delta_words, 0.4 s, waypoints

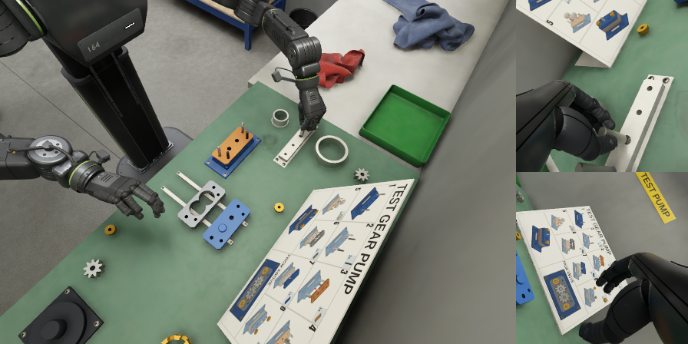R -205 523 178, 48 72 -49, 82 -57 -4, 48, tips 12 9 104, 20 70 105, 5 70 105, -9 34 56, -18 33 50. L 164 619 490, 0 100 0, -39 0 92, 6, tips 13 -27 104, 20 -46 105, 5 -48 105, -9 -34 53, -18 -33 48. Base. Camera 690, 4 88 47, 100 -4 0

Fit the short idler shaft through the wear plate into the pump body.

R close 1t500500500i500500500m500500500r500500499l501500500 L up 15 tipaway 0 close 6t500497499i500502499m500501500r500500500l500500500 B500500500
